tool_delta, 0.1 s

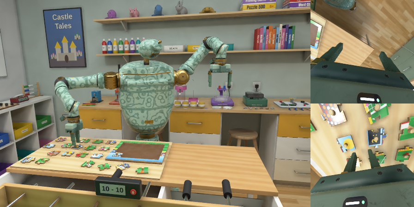R -468 489 1267, 1 100 -1, 19 1 98, 34. L 386 196 1409, 0 100 0, 99 0 15, 110. Base. Camera 555, -1 21 98, 100 2 0

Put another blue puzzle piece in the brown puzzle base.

R558509500500501500500 L500500500 B500500500
